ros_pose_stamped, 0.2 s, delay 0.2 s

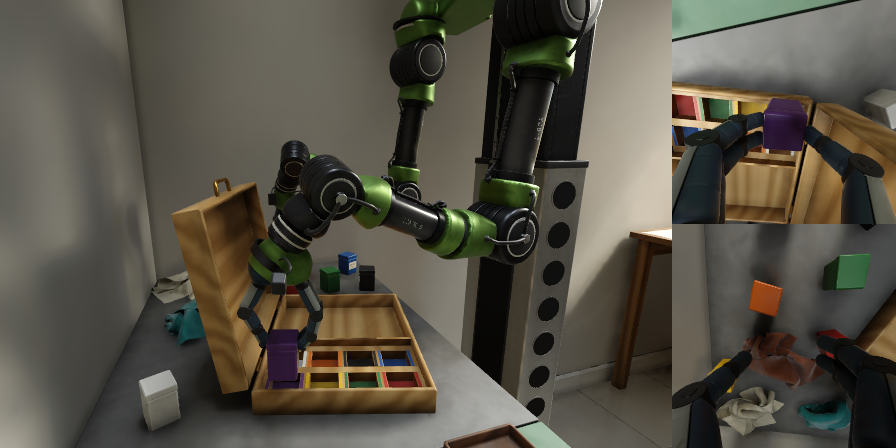R 467 -221 138, 0 0 -100, -31 95 0, 70, tips 0 -44 145, 12 43 146, -12 42 146. L 534 272 120, 0 0 -100, 97 -23 0, 39, tips 0 28 145, 12 -28 146, -12 -28 146. Base. Camera 579 753 399, -25 -94 -22, -97 26 0
right_pose: {position: {x: 0.4675, y: -0.2213, z: 0.1382}, orientation: {x: -0.155, y: 0.988, z: 0.002, w: 0.000}}
right_gripper: {position: 0.0697}
right_thumb: {thumb_x: 0.0000, thumb_y: -0.0442, thumb_z: 0.1452}
right_index: {index_x: 0.0115, index_y: 0.0429, index_z: 0.1465}
right_middle: {middle_x: -0.0115, middle_y: 0.0423, middle_z: 0.1464}
left_pose: {position: {x: 0.5336, y: 0.2717, z: 0.1204}, orientation: {x: 0.784, y: 0.621, z: 0.002, w: 0.001}}
left_gripper: {position: 0.0391}
left_thumb: {thumb_x: 0.0000, thumb_y: 0.0282, thumb_z: 0.1450}
left_index: {index_x: 0.0115, index_y: -0.0281, index_z: 0.1465}
left_middle: {middle_x: -0.0115, middle_y: -0.0281, middle_z: 0.1465}
base: {forward: 0.0000, left: 0.0000, turn_left: 0.000}

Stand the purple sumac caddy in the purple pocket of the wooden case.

right_pose: {position: {x: 0.4675, y: -0.2212, z: 0.1381}, orientation: {x: -0.155, y: 0.988, z: 0.002, w: 0.001}}
right_gripper: {position: 0.0700}
right_thumb: {thumb_x: 0.0000, thumb_y: -0.0443, thumb_z: 0.1452}
right_index: {index_x: 0.0115, index_y: 0.0431, index_z: 0.1465}
right_middle: {middle_x: -0.0115, middle_y: 0.0427, middle_z: 0.1464}
left_pose: {position: {x: 0.5329, y: 0.2490, z: 0.0967}, orientation: {x: 0.787, y: 0.617, z: 0.001, w: 0.001}}
left_gripper: {position: 0.0246}
left_thumb: {thumb_x: 0.0000, thumb_y: 0.0185, thumb_z: 0.1429}
left_index: {index_x: 0.0115, index_y: -0.0191, index_z: 0.1445}
left_middle: {middle_x: -0.0115, middle_y: -0.0191, middle_z: 0.1445}
